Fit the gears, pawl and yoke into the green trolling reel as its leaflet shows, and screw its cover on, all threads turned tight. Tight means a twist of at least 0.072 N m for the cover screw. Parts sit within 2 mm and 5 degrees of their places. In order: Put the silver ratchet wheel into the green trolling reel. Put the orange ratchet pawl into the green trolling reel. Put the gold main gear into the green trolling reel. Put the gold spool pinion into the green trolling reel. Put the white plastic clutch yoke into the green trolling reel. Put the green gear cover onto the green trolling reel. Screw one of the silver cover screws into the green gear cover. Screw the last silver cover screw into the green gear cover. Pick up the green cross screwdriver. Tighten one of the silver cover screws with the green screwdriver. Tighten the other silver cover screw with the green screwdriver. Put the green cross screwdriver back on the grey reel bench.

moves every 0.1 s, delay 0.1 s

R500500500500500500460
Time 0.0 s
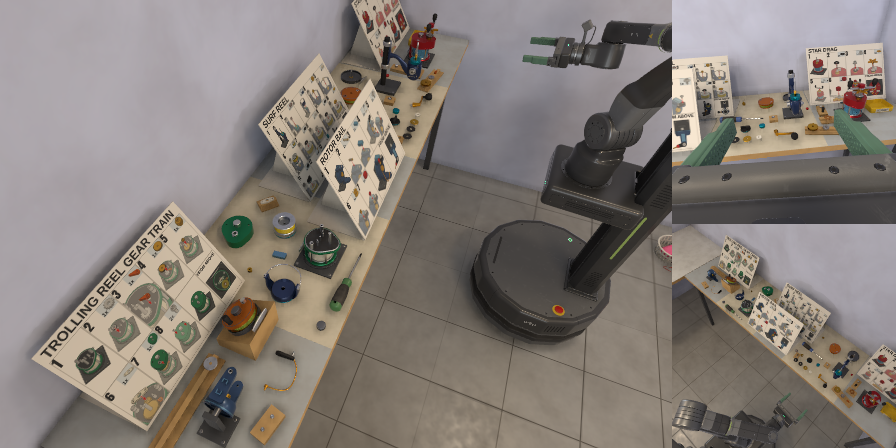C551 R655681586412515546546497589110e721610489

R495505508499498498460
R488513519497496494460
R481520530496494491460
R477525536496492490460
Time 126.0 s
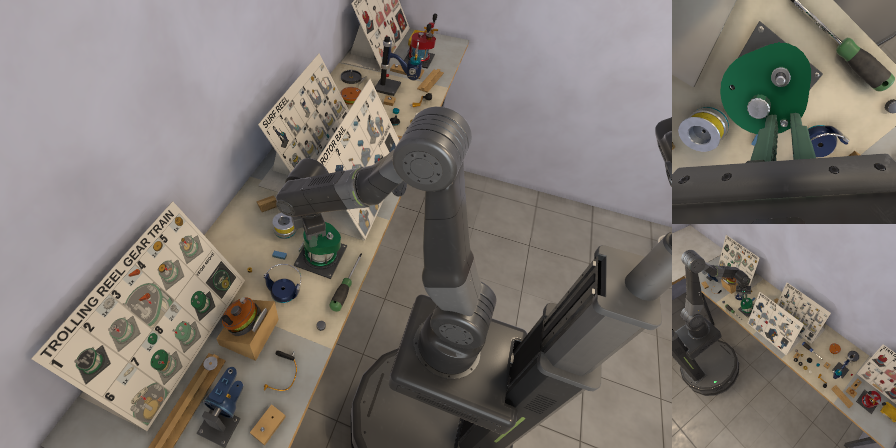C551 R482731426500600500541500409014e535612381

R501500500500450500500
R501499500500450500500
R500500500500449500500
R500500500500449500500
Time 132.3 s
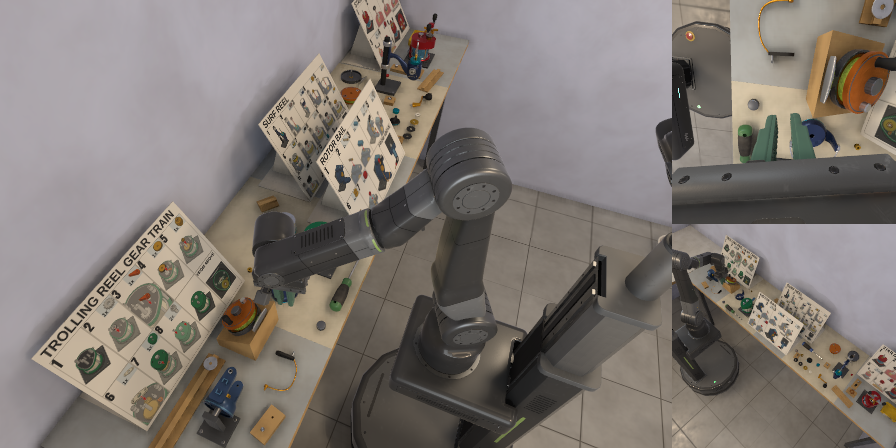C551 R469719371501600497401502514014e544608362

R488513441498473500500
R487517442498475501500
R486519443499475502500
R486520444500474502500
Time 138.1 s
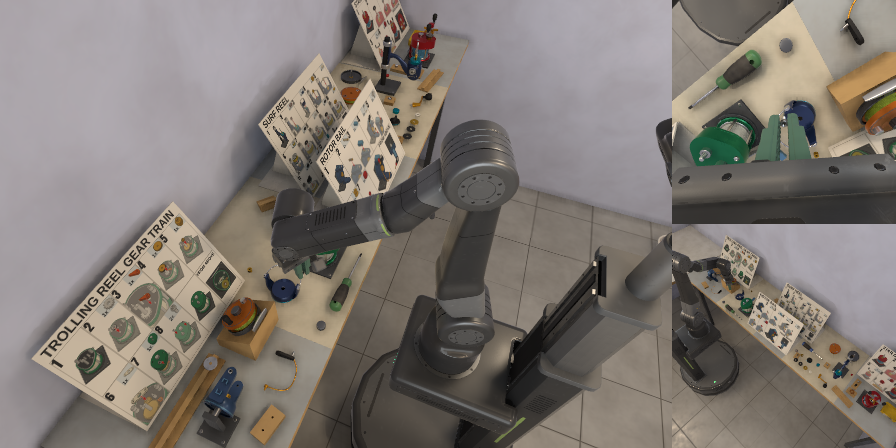C551 R479718396502600504421504439008e549607367

R512494559498501500500
R512497559
R511501559499501500500
R510510553
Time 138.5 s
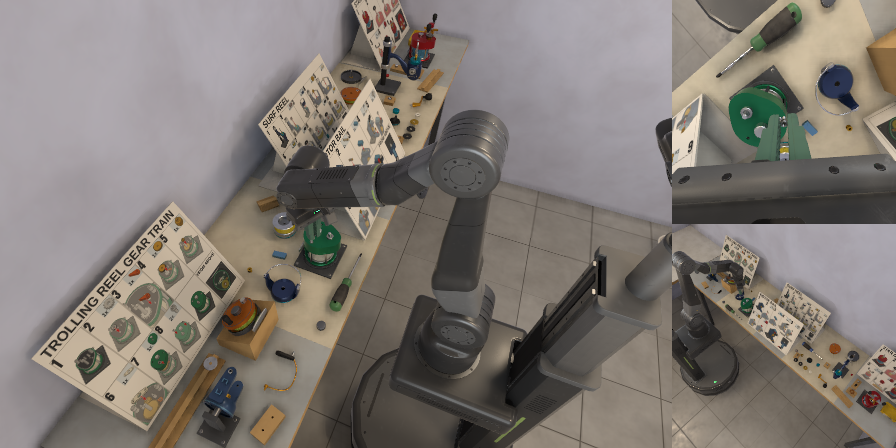C551 R485715422501600501420501440008e546608374

R508520543500500501500
R505524528
R502522512
R500515501
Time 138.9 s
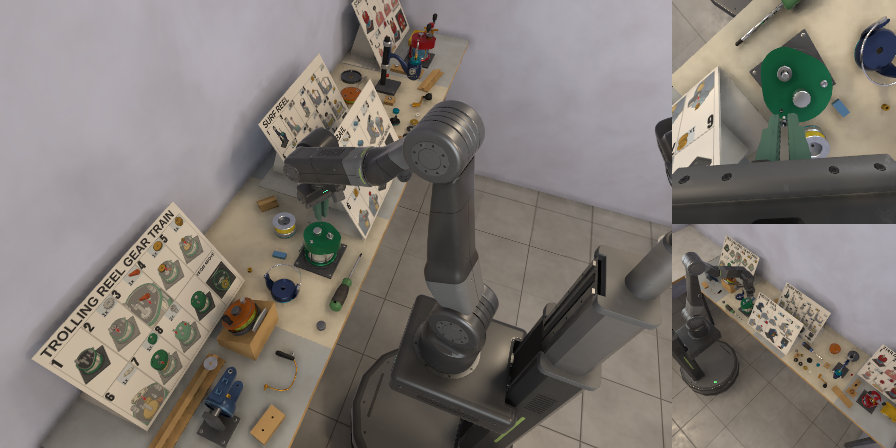C551 R488724442500600499420500440008e538612386

hold
R501500499
hold
hold
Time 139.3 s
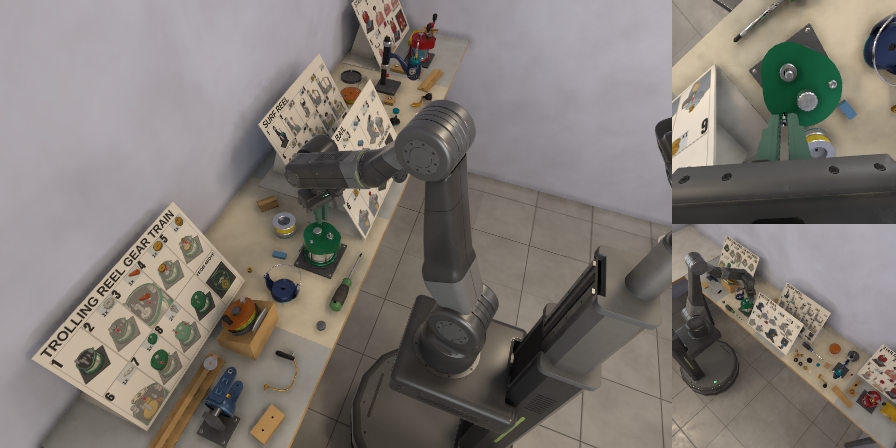C551 R488727442500600500420500440008e537612386

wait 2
R500500498
hold
R500499499
hold
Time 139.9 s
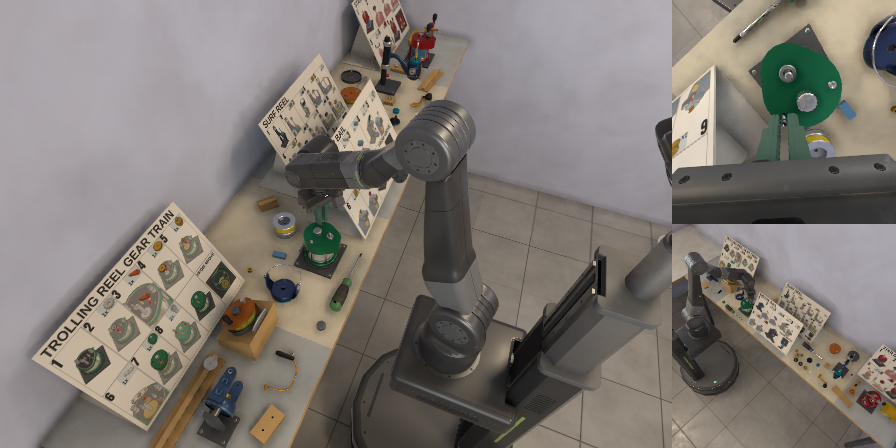C551 R488727441500600500420500440008e537612386

hold
R501502499
R502504499500500501500
R502504499
R501503499
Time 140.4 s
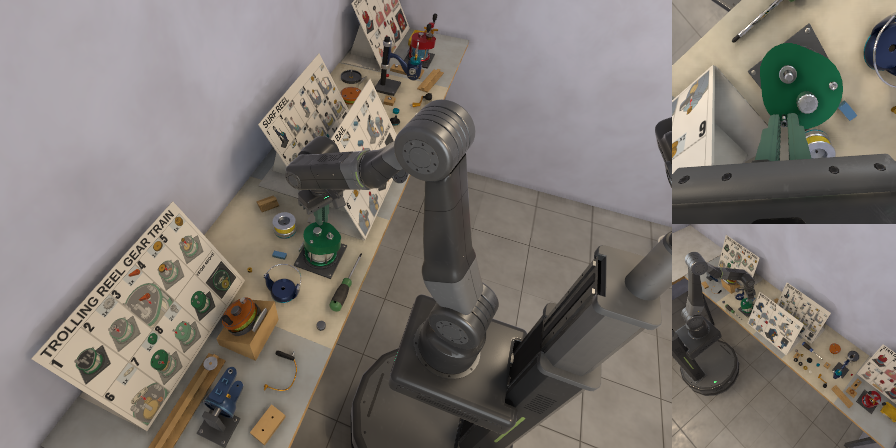C551 R489728441499600500420499440008e537612386

R500504499
R501504499
R501504499
R501503500
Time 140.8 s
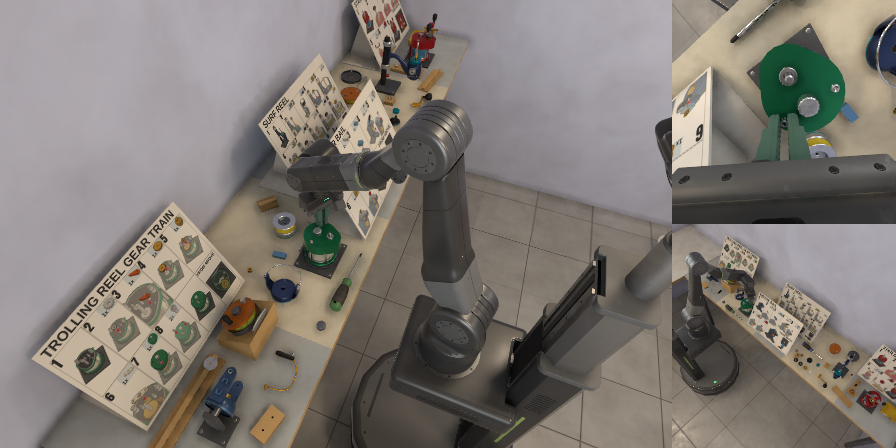C551 R489730441499600500420499440008e536612387

R500502500
R501501499500503500500
R501500500500520500500
R501500500500537500500
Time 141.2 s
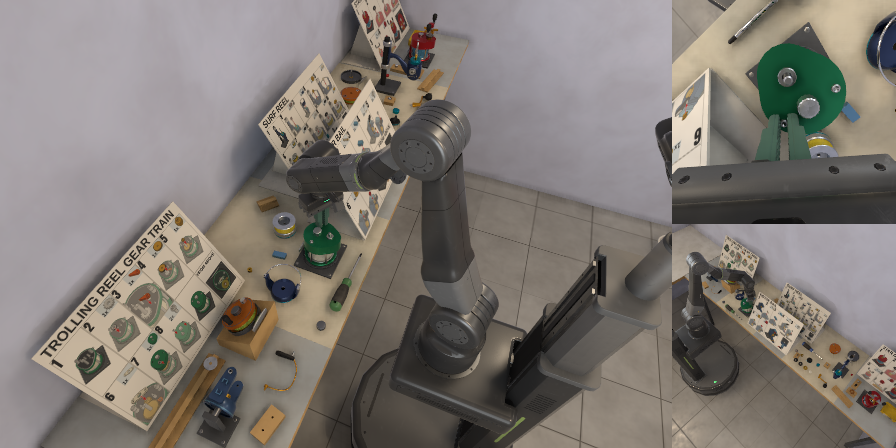C551 R488730441499600500413499452008e536613387

R501500500500544500500
R501500500500545500500
R501500500500546500500
R501500500500546500500
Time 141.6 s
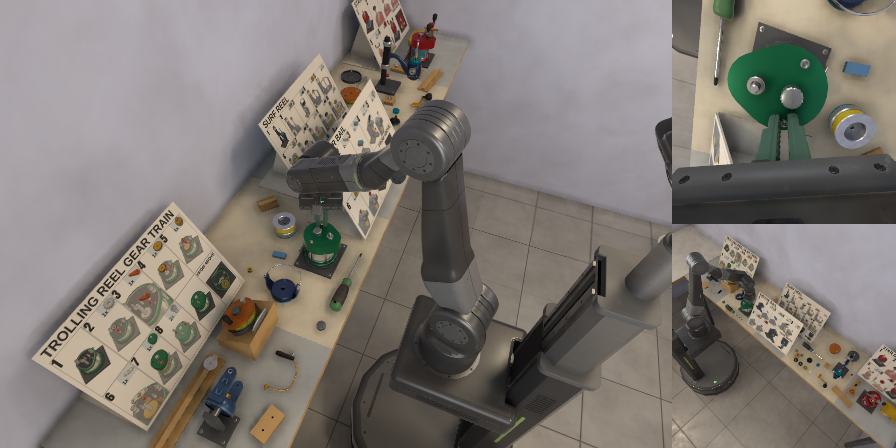C551 R488731441499600500400499509008e536613387

R502500500500545500500
R502500500500545500500
R502500500500546499500
R502500500500543499500
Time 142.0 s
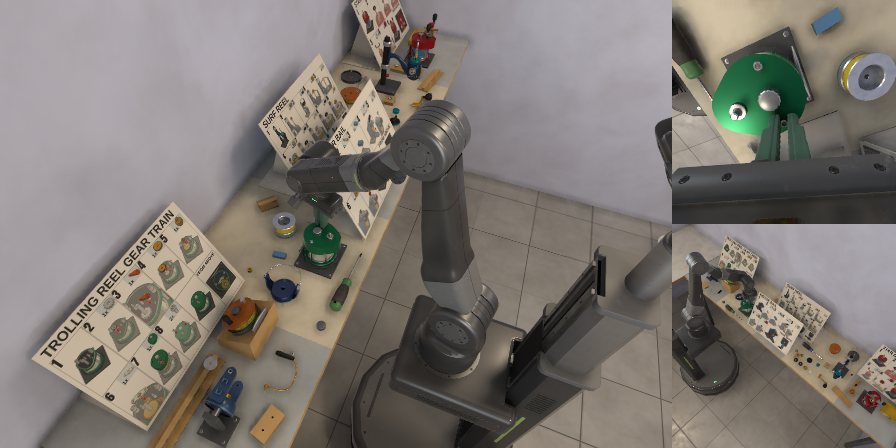C551 R488731441499600500430499571008e536613387

R502500500500526500500
R502500499500509500500
hold
hold
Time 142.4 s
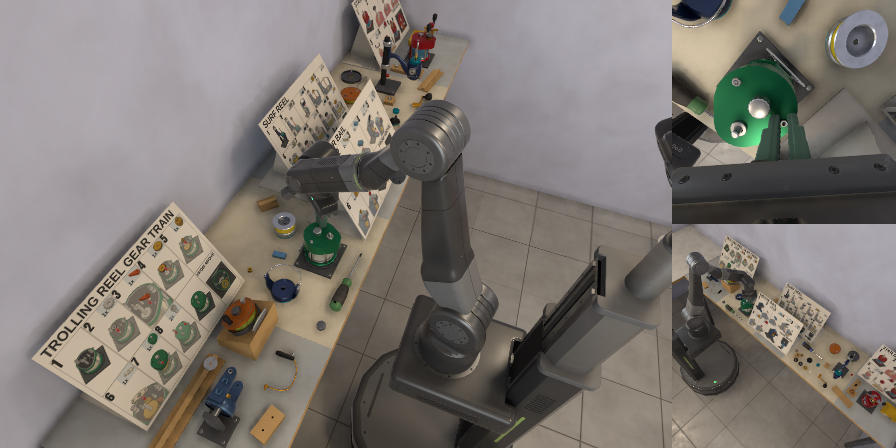C551 R488731441499600500457499590008e536613387

R502500499500499500510
R502500499500499500506
hold
hold
hold
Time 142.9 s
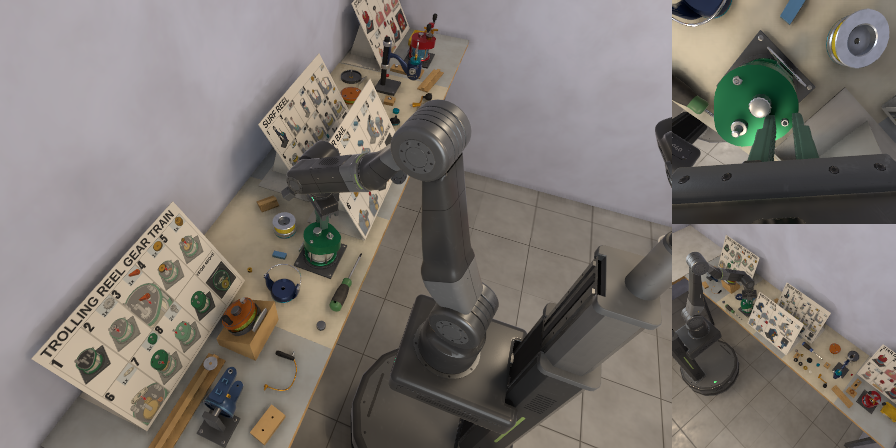C551 R489731441499600500456499590018e536613387

hold
R500500500500499500500
R500500500500493499500
R499500500500484499500
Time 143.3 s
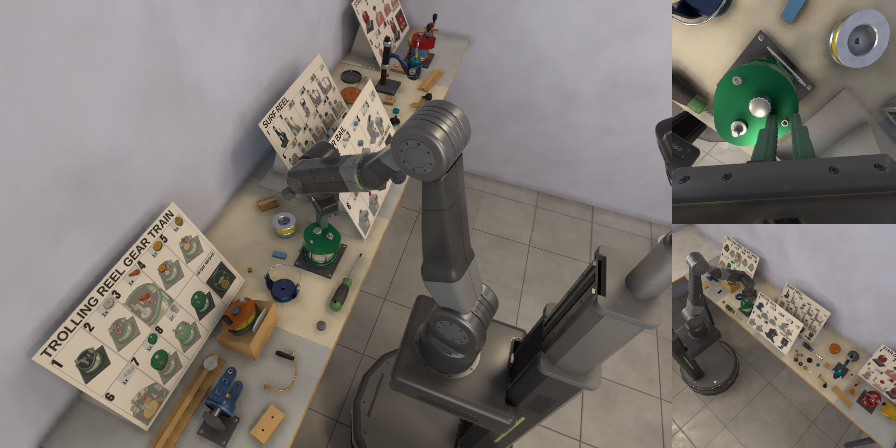C551 R488731441499600500456499590014e536613387

R499500499500471500500
R500500499500458500500
R501499499500453500500
R501499499500452500500
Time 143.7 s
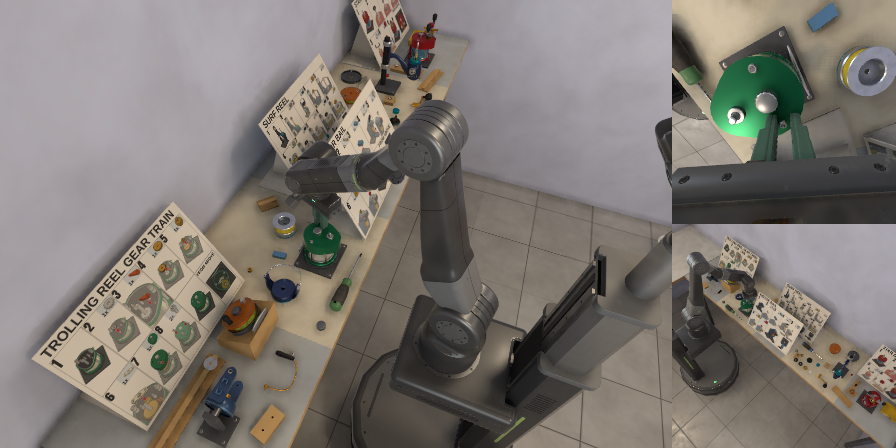C551 R488731441500600500422500563014e535613388

R501499499500452500500
R501499500500452500500
R500500500500452500500
R500500499500456500500
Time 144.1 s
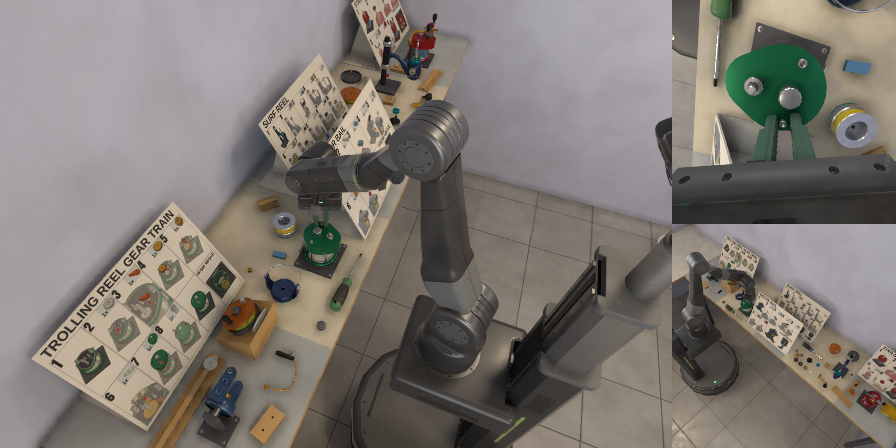C551 R488731441500600500400500493014e535613388

R501499499500473500500
R501499499500491500500
hold
hold
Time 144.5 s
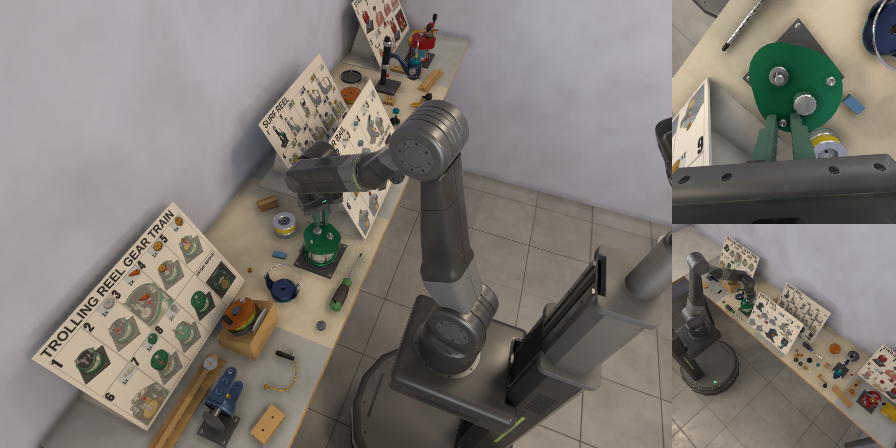C551 R488731441500600500412500452014e535613388

R501499500500500500486
hold
hold
R500500499
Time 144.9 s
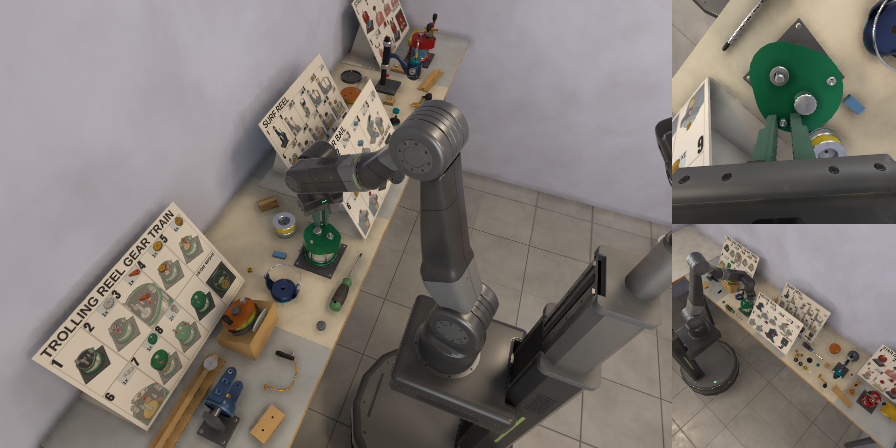C551 R488731441500600500412500452014e535613388

hold
hold
R500500499500504500500
R500500499500523500500
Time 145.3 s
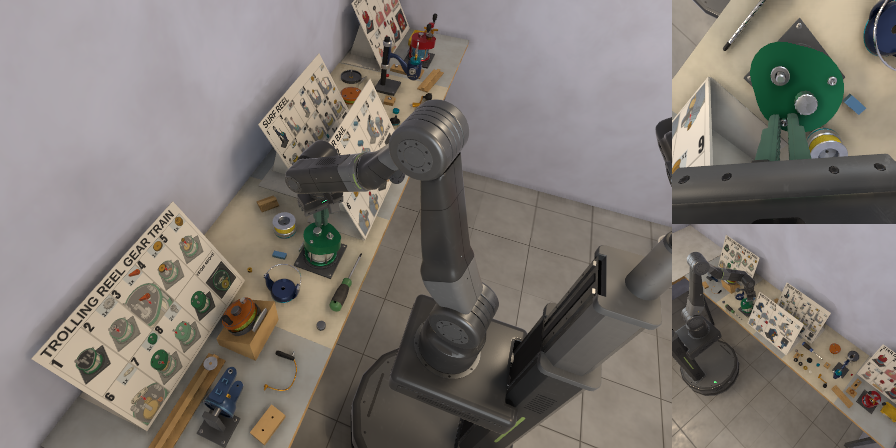C551 R488731441500600500412500453008e535613388

R500500499500542500500
R500500499500550500500
R499500499500552501500
R499500499500553501500
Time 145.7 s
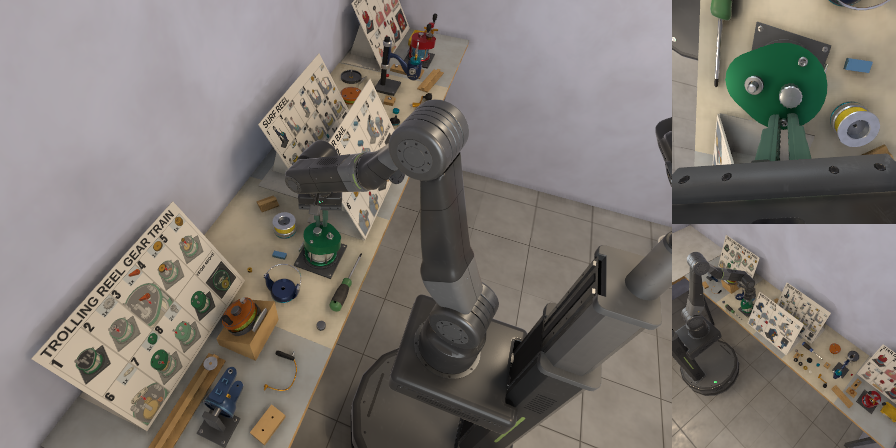C551 R488731441500600500403500524008e535613388

R499500499500553500500
R499500499500552500500
R499500499500548501500
R499500499500530501500
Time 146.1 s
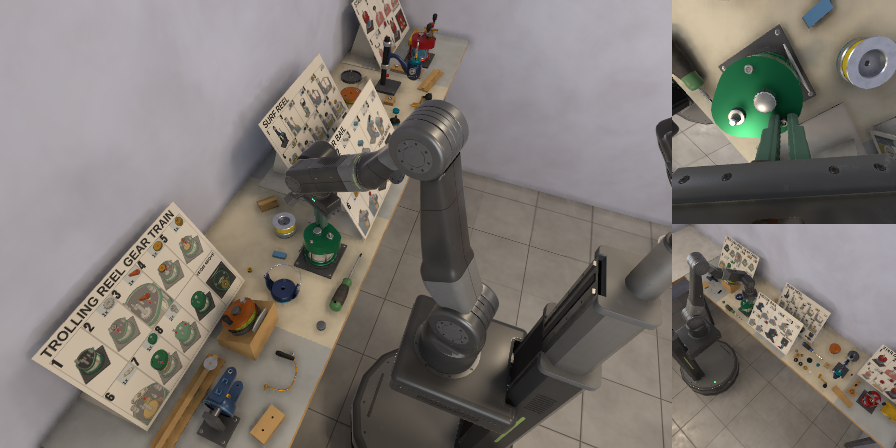C551 R488731441500600500448501585008e535613388

hold
hold
hold
R499500499500500500510
R499500499500500500506
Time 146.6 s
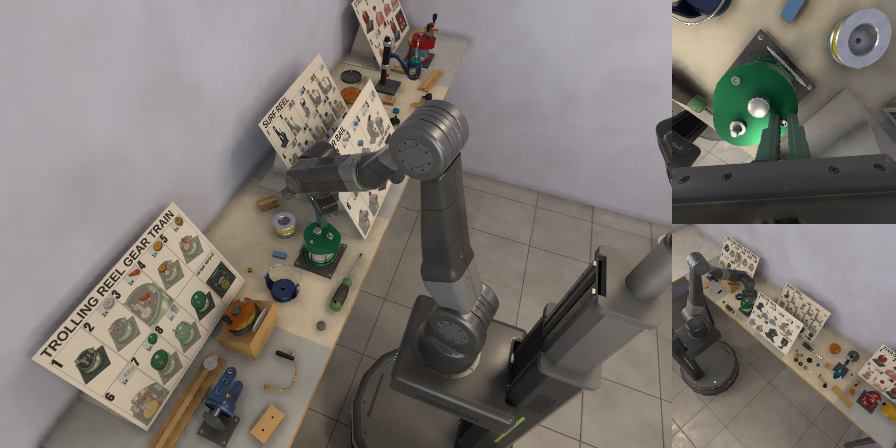C551 R488731441500600500456501590008e535613388

R499500499500500501500
hold
hold
hold
R501499499500496500500
